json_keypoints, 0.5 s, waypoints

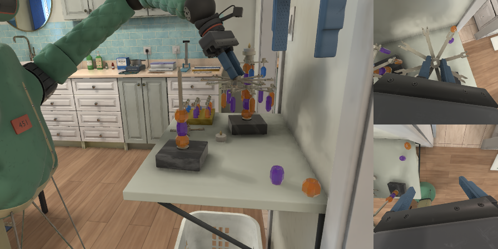R 731 -448 326, 0 0 -100, 0 -100 0, 110. L 752 -71 236, 40 -40 -82, -71 -71 -1, 24. Base. Camera 552 -799 345, 8 94 -32, 99 -9 -4
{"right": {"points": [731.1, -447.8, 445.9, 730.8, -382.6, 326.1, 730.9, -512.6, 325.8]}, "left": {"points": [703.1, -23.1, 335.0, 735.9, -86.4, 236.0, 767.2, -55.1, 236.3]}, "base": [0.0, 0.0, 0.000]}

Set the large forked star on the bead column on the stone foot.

{"right": {"points": [730.7, -447.5, 445.9, 730.5, -382.4, 325.9, 730.6, -512.4, 325.8]}, "left": {"points": [629.1, -30.7, 403.6, 662.9, -92.3, 304.6, 689.4, -67.2, 304.8]}}
